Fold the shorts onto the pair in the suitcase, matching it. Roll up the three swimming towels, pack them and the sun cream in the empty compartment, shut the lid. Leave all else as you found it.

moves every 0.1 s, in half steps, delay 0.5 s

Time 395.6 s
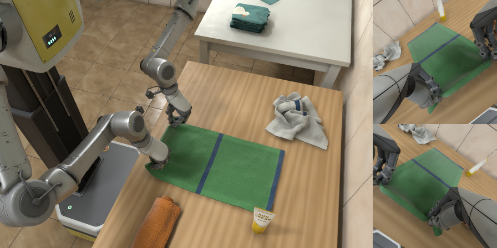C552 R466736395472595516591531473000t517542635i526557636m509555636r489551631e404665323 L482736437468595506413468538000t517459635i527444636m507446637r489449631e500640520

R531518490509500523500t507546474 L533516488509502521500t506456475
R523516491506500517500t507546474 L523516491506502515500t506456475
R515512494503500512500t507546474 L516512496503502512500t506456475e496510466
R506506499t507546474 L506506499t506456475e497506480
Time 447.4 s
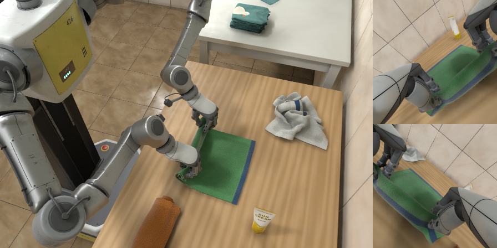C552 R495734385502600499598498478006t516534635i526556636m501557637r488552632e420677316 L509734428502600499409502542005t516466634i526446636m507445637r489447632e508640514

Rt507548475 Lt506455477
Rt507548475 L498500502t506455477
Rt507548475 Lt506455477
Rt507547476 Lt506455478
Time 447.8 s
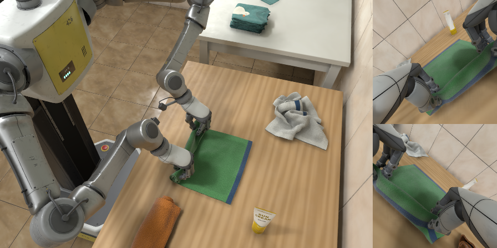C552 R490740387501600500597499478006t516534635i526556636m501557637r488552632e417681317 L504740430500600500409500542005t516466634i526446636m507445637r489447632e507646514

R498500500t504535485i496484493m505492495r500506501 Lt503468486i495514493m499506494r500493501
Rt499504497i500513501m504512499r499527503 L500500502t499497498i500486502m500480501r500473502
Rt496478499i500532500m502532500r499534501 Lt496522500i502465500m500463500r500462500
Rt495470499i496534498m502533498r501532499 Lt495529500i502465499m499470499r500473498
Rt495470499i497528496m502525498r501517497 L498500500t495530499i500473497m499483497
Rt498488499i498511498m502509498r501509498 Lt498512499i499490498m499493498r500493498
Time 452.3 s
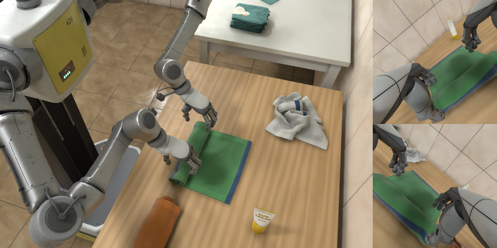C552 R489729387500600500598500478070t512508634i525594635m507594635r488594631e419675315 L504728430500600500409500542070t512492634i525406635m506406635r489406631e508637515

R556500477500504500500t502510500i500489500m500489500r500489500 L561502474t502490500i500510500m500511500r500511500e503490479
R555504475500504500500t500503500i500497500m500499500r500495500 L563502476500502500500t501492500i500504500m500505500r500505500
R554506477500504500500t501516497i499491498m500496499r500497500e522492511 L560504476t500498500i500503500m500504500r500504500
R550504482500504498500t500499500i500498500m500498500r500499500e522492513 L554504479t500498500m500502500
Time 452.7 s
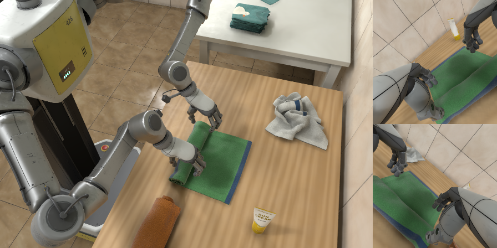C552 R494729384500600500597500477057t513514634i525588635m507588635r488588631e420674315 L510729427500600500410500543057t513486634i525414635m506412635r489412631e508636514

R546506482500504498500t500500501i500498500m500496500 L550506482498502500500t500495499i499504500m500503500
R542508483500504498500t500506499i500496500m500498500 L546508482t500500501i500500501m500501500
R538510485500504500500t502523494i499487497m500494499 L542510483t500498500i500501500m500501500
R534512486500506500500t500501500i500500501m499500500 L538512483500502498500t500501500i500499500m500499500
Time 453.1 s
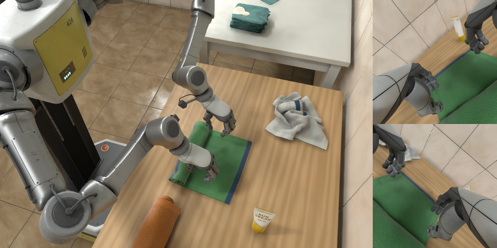C552 R507730379498600500597502474038t514524634i525578635m507579635r489577631e425672317 L523730422499600501410499544035t514475634i525424635m506423635r489423631e508634511

R532514486t498490502i501506501m500501501 L534512486e500508472
R529516488500504498500 L531514488500502500500e500510472
R525516491500504500500i500503500 L529516490
R521520493500504500500 L525520493m500501500
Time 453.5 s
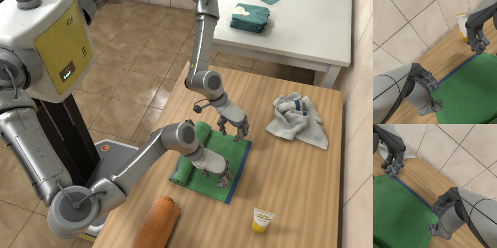C552 R517732375498600500596502471025t516532633i525572635m507575635r489576631e429671320 L535732417498600500411498545031t515473634i525426636m506426635r489425631e508635507

R519524494 L522524495
R514532496 L516530496
R508534497e508514515 L510534497
R504526498 L506530499
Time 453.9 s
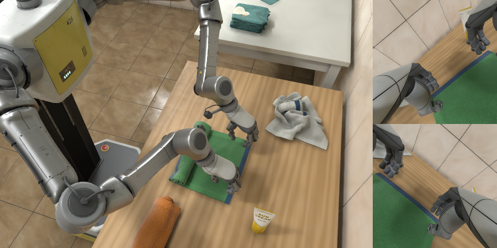C552 R525736372498600500595502468031t515528634i525574635m507575636r489576631e432672323 L543735414498600501411498546032t515473634i524425635m506425635r489425631e509637502

R504516499 L502520498
R500510500 L500510500
hold
hold
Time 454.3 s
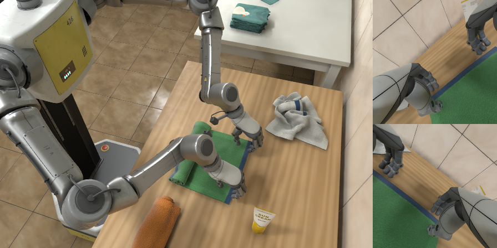C552 R529741371498600501594502466032t515527634i525575635m507575636r489576631e434676326 L547741413498600501411498546032t515473634i524425635m506426635r489425631e508642499

Lt500500501
Rt500502500i500499500m500498499r500498500 Li500501500m500502500r500501500
Rt501505500i500496500m500494499r500495500 Lt501496500i500504500m500505500r500505500
Rm500495500 Lt501494500
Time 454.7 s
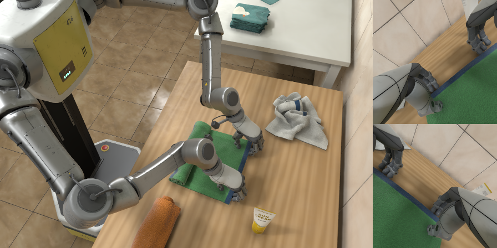C552 R530746370498600500594502466032t515526634i525574635m507575636r489576631e434677328 L548746412498600501411498546032t515474634i524425635m506426635r489425631e508647498

Ri500496500m500496500r500495500 Li500505500m500505500r500505500
Rt501504500i500496500m500496500r500495500 Lt501495500i500505500m500505500r500505500
Rt501504500i500496500m500495500r500495500 Lt501494500i500505500m500505500r500505500
Rt501505500i500495500r500495500 Lt501494500i500505500m500505500r500505500
Rt501505500i500495500m500495500r500495500 Lt501493500i500505500m500505500r500505500
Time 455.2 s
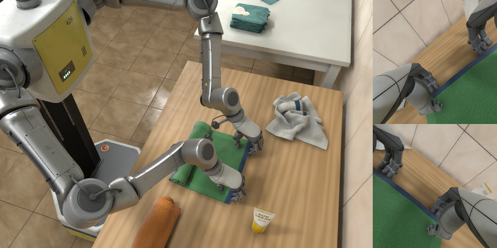C552 R529746370498600500594502466028t515528634i525572635m507571635r489572631e434677328 L548745412498600501411498546029t515473634i524428635m506429635r489428631e508647497

Rt501506500i500495500m500495500r500495500 Lt501493499i500505500m500505500r500505500
Rt501506500i500495500m500495500r500495500 Lt501492499i500505500m500505500r500505500
Rt501507500i500495500m500495500r500495500 Lt501492499i500505500m500505500r500505500
Rt501507500i500495500m500495500r500495500 Li500506500m500505500r500505500
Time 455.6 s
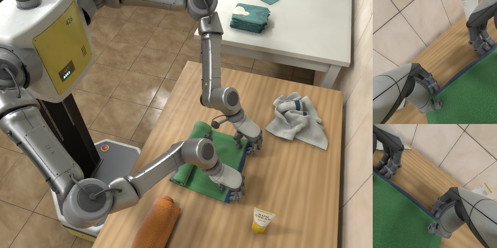C552 R529745370498600500594502467020t515530634i525567635m507566635r489566631e434677328 L548745412498600501411498546019t515469635i525434635m506435635r489434631e508647497

Rt501508499i500495500m500495500r500495500 Lt501494500i500506500m500506500r500505500
Ri500494500m500495500r500495500 Lt500499499i500506499m500506499r500505500
Rt501503499i500494499m500494500r500495500 Lt501495499i500503499m500503499r500505500
Rt501506499i500497499m500498499 Lt503478493i497512496m499507496
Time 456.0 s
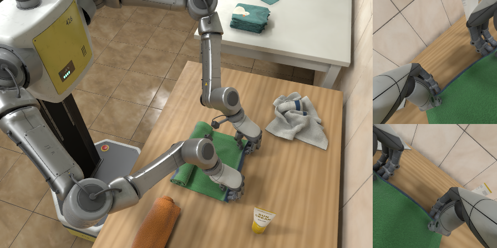C552 R529745370498600501594502467010t516534635i525561636m507560635r489560631e434677328 L548745412498600501411498546007t516463635i525439636m506441636r489440631e508647497

Rt503523493i497490496m499494497 Lt505463484i495519491m499511493
Rt505538484i495482491m499490494 Lt507453475i494526487m499515492
Rt507547475i494475487m498486492 Lt507454475m499515492
Rt507546475i494474487 Lt506455475i493525487
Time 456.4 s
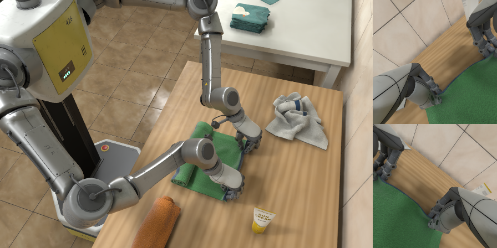C552 R530745370498600501594502467003t516537635i525557636m507555636r489554632e434677328 L548745412498600500411498546002t516463635i525445636m507445637r489446632e508647497

Rt507546475i493475487 Lt506455476
Rt507546475i494474487 Lt506455476i493526487
Rt507546475m496485492 Lt506455476
Rt507546475i493474487 Lt506455475
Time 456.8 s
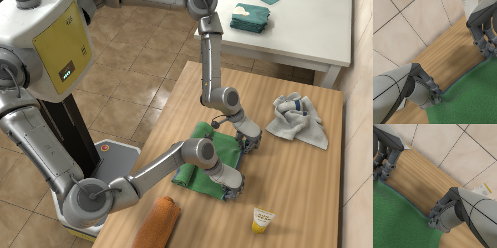C552 R529745370498600500594502467001t516539635i526555636m508556636r489551632e434677328 L548745412498600500411498546000t517461635i525445636m506445636r489449631e508647498

Rt507547475 Lt507454475
Rt507547475m501485492 Lt507454475m498515492
Rt507547475 Lt507454475
Rt507547475 Lt507454475
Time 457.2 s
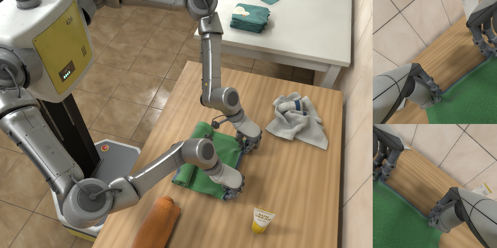C552 R530745370498600500594502466000t517539635i525555636m510555636r489551632e434677328 L548745412498600500411498546000t517460635i526445636m507445636r489449631e508647498

Rt507547475 Lt507454475i492526486
Rt507547475 Lt507454475m496515492
Rt507547474 Lt507454475
Rt507547474 Lt507454475
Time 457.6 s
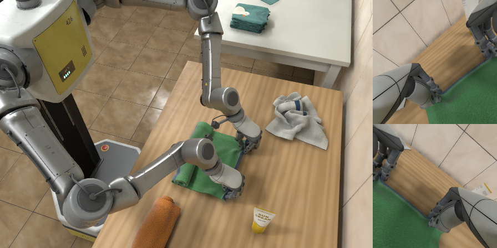C552 R530745370498600500594502467000t517539635i526555636m504555636r489551631e434677328 L548745412498600500411498546000t517460635i526445636m507446636r489449631e508647498

Rt507547474 Lt507454475m498516491
Rt507547474 Lt507454475
Rt507547474 Lt507454475
Rt507547474 Lt506455475
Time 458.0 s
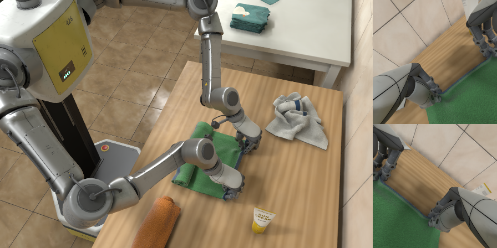C552 R530745370498600500594502466000t517539635i526555636m509555636r489551631e434677328 L548745412498600500411498546000t517460635i526445636m509446636r489449631e508647498

Rt507547474 Lt506455475
R496500502t507547474 L498498502t506455475
R494492503t507547474 L494492503t506455475
R493482505t507547474 L491482505t506455475
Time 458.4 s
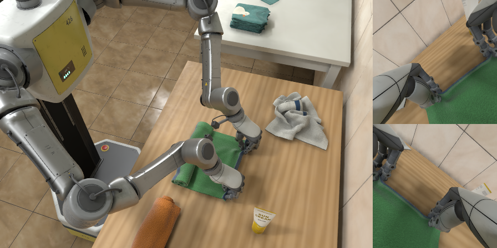C552 R530745370498600500594502466000t517539635i526555636m509555636r489551631e434677328 L548745412498600500411498546000t517459635i526444636m508445636r489449631e508647498

R489470507t507547474 L487470506t506455475e502474504
R483460508t507547474 L481460508t506455475
R477454509500498498500t507547474 L475456511t506455475
R471454512t507547474 L470454514500498498500t506455475
R468456514t507547474 L466454514t506455475
R466456516498500500500t507547474e496478484 L464456517t506455475e500466518
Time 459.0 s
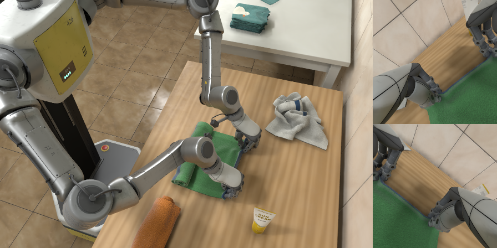C552 R529743371498600500594502466000t517539635i526555636m509555636r489551631e434676327 L547743413498600500411498546000t517459635i526444636m508445636r489449631e508646499

R464458517498498498500t507547474 L462460517500500500500t506455475e500466518
R462462515t507547474 L460462517500500498500t506455475e498476516
R458464517500500498500t507547474 L458464517t506455475e499478520
R456466520500500498500t507547474 L456466520498500498500t506455475e497480523
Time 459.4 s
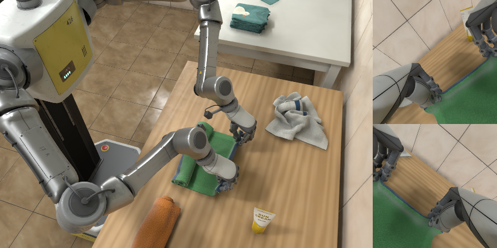C552 R525735373499600500594501467000t517539635i526555636m509555636r489551631e432673323 L542735414500600500411500546000t517459635i526444636m508445636r489449631e508638503

R454466520500498498500t507547474 L454466520t506455475
R454466520498498498500t507547474 L454468520500500498500t506455475
R452472520498500498500t507547474 L450472520500500498500t506455475
R450480520500500498500t507547474e492496497 L450478520499498496500t506455475
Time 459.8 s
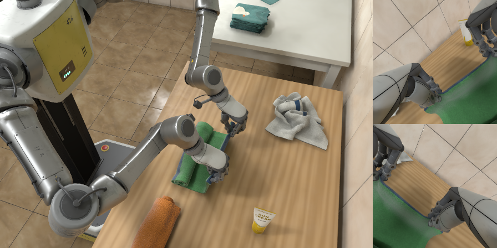C552 R516725376501600499595499468000t517539635i526555636m509555636r489551631e430669320 L533725418501600500411501545000t517459635i526444636m508445636r489449631e508631508

R450486520500500498500t507547474e492498497 L450486520t506455475
R450496520498500498500t507547474 L448496521498500498500t506455475
R448504521498498496500t507547474 L446504523498500496500t506455475e499516508
R446508523498498496500t507547474 L446508523498500496500t506455475e501516506
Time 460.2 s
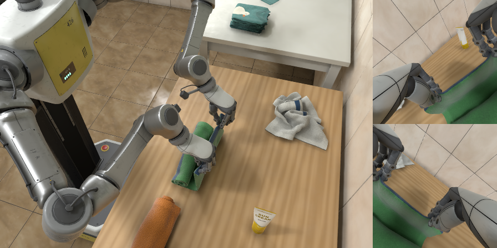C552 R506718380504600498595496468000t517539635i526555636m509555636r489551631e427668317 L523718422503600498411504545000t517459635i526444636m508445636r489449631e508627514

R446512523499500496500t507547474 L446512523498500496500t506455475e498528502
R446516523499500496500t507547474 L446518523499500496500t506455475e500534500
R450520522498498496500t507547474 L448520521499500496500t506455475e501534496
R454524520498498496500t507547474e495514505 L452522520497498494500t506455475e501538496
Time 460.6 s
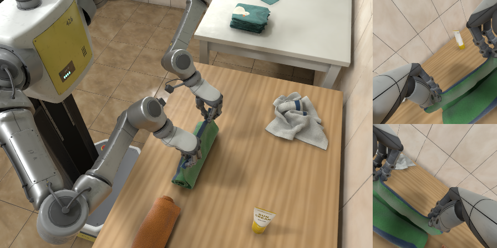C552 R495716385506600497595493468000t517539635i526555636m509555636r489551631e425669316 L512716427506600497411507544000t517459635i526444636m508445636r489449631e507627517

R456528520497500494500t507547474e485536510 L456526520497498494500t506455475
R462534517497500494500t507547474 L460534517498500496500t506455475
R464540515499500496500t507547474 L464542517498500496500t506455475
R468546514499500496500t507547474 L468548514499500494500t506455475
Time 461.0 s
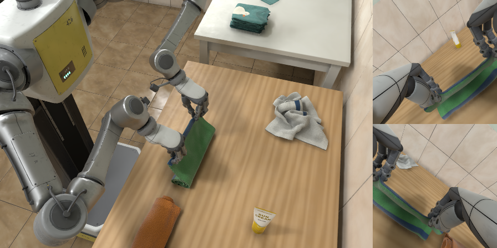C552 R484719389510599497594490469000t517539635i526555636m509555636r489551631e421675316 L501719432509599495411511544000t517459635i526444636m508445636r489449631e507632518

R475550511497500494500t507547474e481532510 L475550511499500494500t506455475e495554491
R483548508497500494500t507547474e485524508 L481546508497500494500t506455475e495546493
R487542506499500496500t507547474 L487540506t506455475e494538497
R491532505499500496500t507547474 L491534505498502496500t506455475e494530497
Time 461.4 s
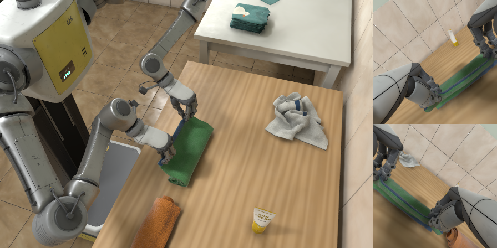C552 R475726393514599495594485470000t517539635i526555636m509555636r489551631e418682319 L492725435513599493411515543000t517459635i526444636m508445636r489449631e507642517

R494524503t507547474 L494526503t506455475
R496514501t507547474 L498516502500500498500t506455475
R498506500t507547474 L498506502t506455475
Rt507547474 Lt506455475
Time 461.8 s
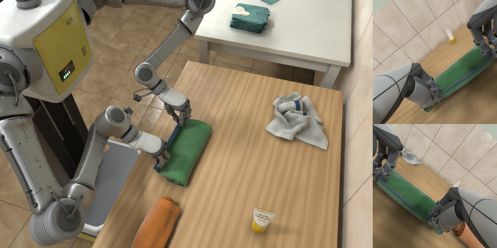C552 R471736395518598494593481470000t517540635i526555636m509555636r489551631e413690321 L487736438517598492412519543000t517459635i526444636m508445636r489449631e506654516

Rt507547474 Lt506455475
Rt507547474 Lt506455475
Rt507547474 Lt506455475
Rt507547474 Lt506455475
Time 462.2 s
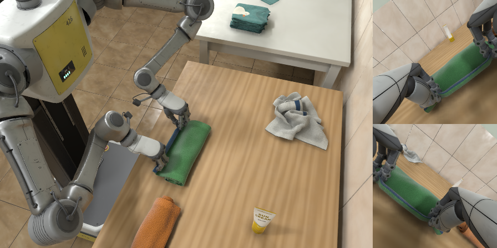C552 R470741395519598493593480470000t517540635i526555636m509555636r489551631e411693322 L487741438519598491412521543000t517459635i526444636m508445636r489449631e505660515

R500498500t507547474 Lt506455475
Rt507547474 Lt506455475
Rt507547474 Lt506455475
Rt507547474 Lt506455475
Rt507547474 Lt506455475
Rt507546475 Lt506455475i492527486
Rt504536483i495482492m497491494r500505501 Lt504466483i494519491m498509494r500495501
R496498501t500511495i499503499m498506498r500515501 L496498501500500502500t500491495i498499498m499493499r500485501
R494498501500500502500t498490499i500517499m499515499r500520501 L494498503t498511499i499484500m499484499r500480501
R494500503501500504500t498485499i500519500m499515499r500520500 L494498503502500502500t497516500i499481500m499485499r500480500
R494500503501500504500t497482500i499518499m498516500r500511499 L494500503502500504500t497519501i498481499m499485500r500489499
R492498503501500504500t499492500i500507500m498508500 L492500503503500506500t499509500i499492499m500493500
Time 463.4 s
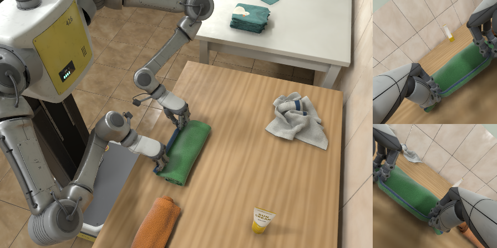C552 R470741395519598494593480470000t517539635i526555636m509555636r489551631e411693322 L487741438519598491412521543000t517459635i526444636m508445636r489449631e505660515

R492498503501500506500t500499500i500501499m499503500 L492498503503500506500t500501500i499499500
R494498503i500498500 L494498501
R496498502502500502500 L494498501500500502500
R496498501502500502500 L496498502500500502500
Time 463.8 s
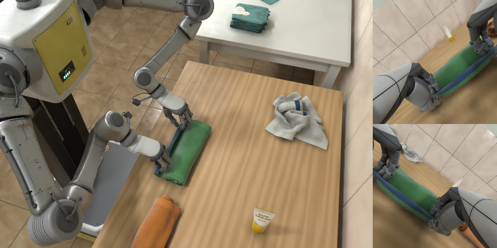C552 R469741395518598494593481470011t516538634i525565635m508565635r489568633e411693322 L486741438518598491412520543011t517462633i525436636m507434635r489432633e505660515

R496498501
L498498500
hold
hold
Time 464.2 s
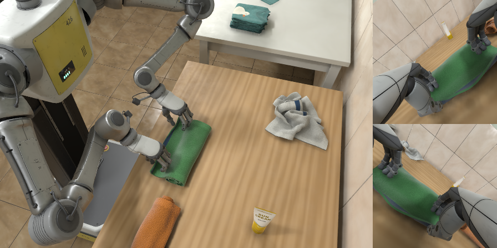C552 R468741396514599494594485470033t515526634i525576635m506576635r489575631e411693322 L485741439514599493411515543034t515474634i524424636m506425635r489425631e505659515

hold
R498494500500500502500t499496500i500504500m500504500r500505500 L498494502500500502500t499503500i500497500m500497500r500496500
R500488500501500504500t499492500i500508500m500507500r500508500 L500488500502500504500t499507500i500494500m500494500r500493500
R502482500501500506500t498490500i500511500m500510500r500511500 L502482500503500506500t498510500i500491500m500491500r500490500e506472499
R502478500503500508500t498489500i500511500m500511500r500511500 L502478500503500506500t498511500i500489500m500490500r500490500
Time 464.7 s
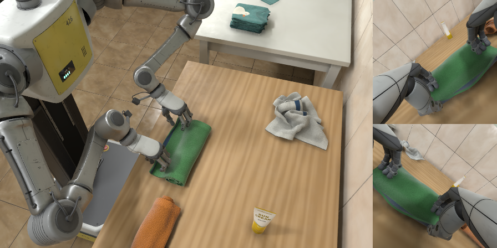C552 R468741396513599495594486469032t515526634i525575635m506575635r489575631e411693322 L484741439513599494411514543033t515474634i524425636m506425635r489425631e505659516

R504474499503500508500t498489500i500511500m500511500r500511500 L502476500505500507500t498511500i500489500m500489500r500489500
R504472499503500510500t498489500i500511500m500511500r500511500e519474494 L504472498505500509500t498511500i500489500m500489500r500489500
R508472499503498510500t498489500i500511500m500511500r500511500 L508470497503500510500t498511500i500489500m500489500r500489500
R514470496503498508500t498489500i500511500m500511500r500511500 L512470497503502508500t498511500i500489500m500489500r500489500
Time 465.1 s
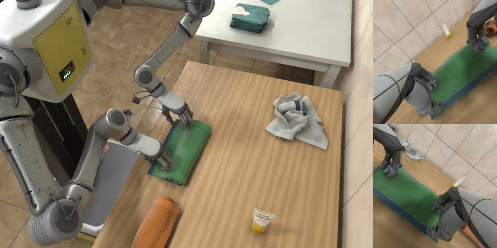C552 R468740396511599496594488469043t514521634i525581635m506580635r488581632e411692322 L485740439511599495411512543041t514478634i524421636m506420635r489420632e505657516

R517472494501498506500t499492500i500508500m500508500 L517474494503502506500t499509500i500491500m500490500r500491500
R521474491501498506500m500505500 L521474489503502506500m500494500e504456499
R523480489503500508500 L523480489503502506500
R525484489503500506500 L525484489503500506500
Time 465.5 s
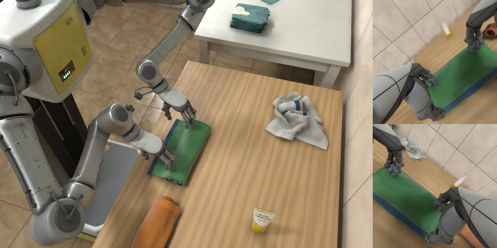C552 R468735396505600498595494469067t512509634i525593635m506593635r488594632e414688320 L485735438505600497410506544065t512490634i524408636m507408635r489408632e506650516

R523490491501498504500 L525490491502500504500
R523494491 L523494491
R525496491 L525496491500502500500
R525498489500498498500e505484495 L525496491e500486498
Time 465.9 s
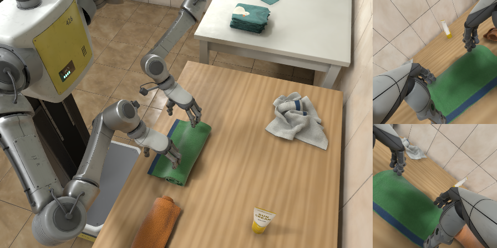C552 R472730394500600499596500471090t510498634i525604636m506604635r488604632e418683319 L489730437500600500411500545090t510502634i524396636m507396635r489396632e507642517

R523496491e505484495 L523496491e501488496
R519496492e506488497 L519498492500502500500e500492498
R515498494 L515498494
R510498497 L510498497
